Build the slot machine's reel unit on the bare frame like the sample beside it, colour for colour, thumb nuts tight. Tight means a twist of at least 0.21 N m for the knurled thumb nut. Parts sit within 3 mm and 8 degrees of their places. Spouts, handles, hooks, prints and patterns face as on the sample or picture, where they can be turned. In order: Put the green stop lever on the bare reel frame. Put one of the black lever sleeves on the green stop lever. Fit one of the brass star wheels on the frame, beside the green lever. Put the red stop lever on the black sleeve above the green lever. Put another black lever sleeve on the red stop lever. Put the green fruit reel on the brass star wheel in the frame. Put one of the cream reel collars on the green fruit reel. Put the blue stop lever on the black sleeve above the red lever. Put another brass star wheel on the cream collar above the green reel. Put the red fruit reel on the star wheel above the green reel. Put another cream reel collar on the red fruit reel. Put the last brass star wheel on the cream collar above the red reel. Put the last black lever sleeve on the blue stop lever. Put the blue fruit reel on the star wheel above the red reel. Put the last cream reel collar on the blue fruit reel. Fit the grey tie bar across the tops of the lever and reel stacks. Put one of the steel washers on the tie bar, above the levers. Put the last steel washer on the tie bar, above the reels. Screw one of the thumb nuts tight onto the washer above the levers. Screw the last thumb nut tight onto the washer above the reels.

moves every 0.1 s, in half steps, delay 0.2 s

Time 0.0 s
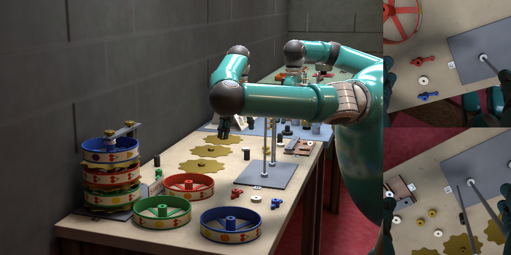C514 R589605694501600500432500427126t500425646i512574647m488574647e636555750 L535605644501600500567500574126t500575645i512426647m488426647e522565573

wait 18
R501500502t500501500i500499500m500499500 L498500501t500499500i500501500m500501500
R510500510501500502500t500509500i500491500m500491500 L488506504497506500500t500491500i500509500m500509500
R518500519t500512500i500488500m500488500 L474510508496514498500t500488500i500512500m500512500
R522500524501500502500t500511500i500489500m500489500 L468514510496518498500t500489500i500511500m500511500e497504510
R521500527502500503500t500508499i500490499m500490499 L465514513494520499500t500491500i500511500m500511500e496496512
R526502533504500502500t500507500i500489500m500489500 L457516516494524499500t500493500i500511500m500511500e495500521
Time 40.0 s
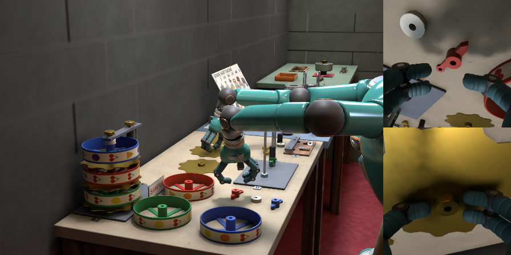C514 R517651743472596509444492417032t500475629i512524630m488524630e606601749 L533640617510594534401513493035t500527630i512475630m488474630e579572544

Ri500495500m500495500
Rt500502500i500495500m500495500
Rt500503500i500501500m500495500
Rt500498500m500495500
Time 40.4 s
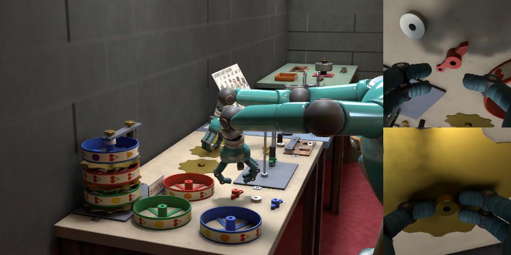C514 R517651742472596509444491417023t500479629i512520630m488518630e606601749 L533640617510594534401513493035t500527630i512475630m488474630e579572544

Rm500495500
Rt500505498i500494499m500496498
Rt500513494i500489496m500491495
Rt500518490i500485493m500487492
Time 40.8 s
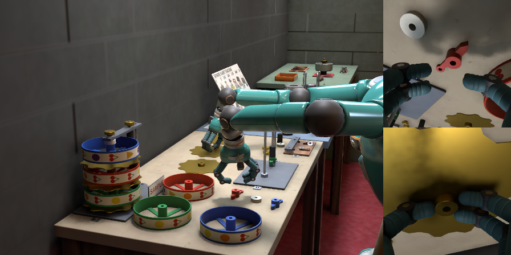C514 R517651742472596509445491417021t500479629i512520630m488515631e606601749 L533640617510594534401513493035t500527630i512475630m488474630e579572544

Rt500516491i500489494
Rt500517491i500487495m500484492
hold
Rt500517490i500487494
hold
R500502500
R502490499
R503472498500498500500
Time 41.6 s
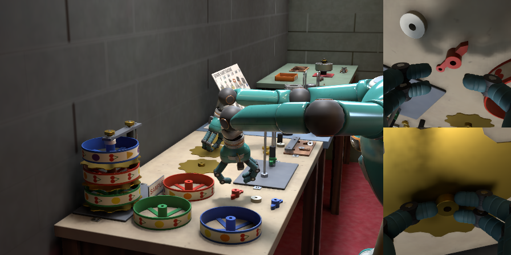C514 R517651743472596509444491417017t500481629i512516630m488515631e606601749 L533640617510594534401513493035t500527630i512475630m488474630e579572544

R507438493500496503500
R517412486500492503500e507458524
R525396483500490500500
R528392480502488499500
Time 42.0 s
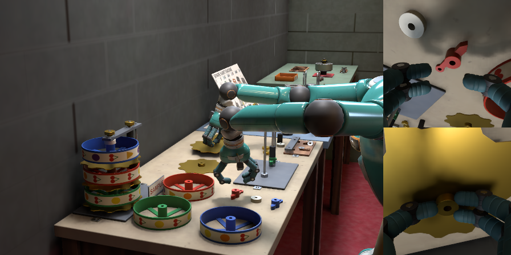C514 R518643741471596508446491416016t500482629i512516630m488515631e607599751 L533640618510594534401513493035t500527630i512475630m488474630e579572544

R530394474500488500500
R536398467500488500500
R539404458499486498500
R542410448499486498500
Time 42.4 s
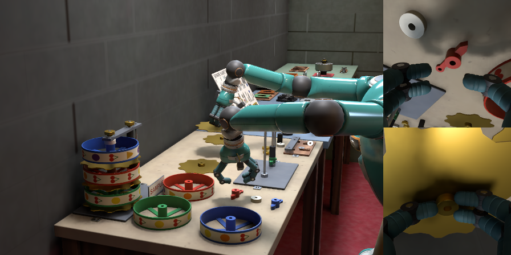C514 R524621736471595506454491412016t500482629i512516630m488515631e608589755 L533640618510594534401513493035t500527630i512475630m488474630e579572544

R544418437500488500500e500462497
R546426431500488500500e504446499
R549434427500488500500e506438498
R551436423500488500500i500487492e508430494
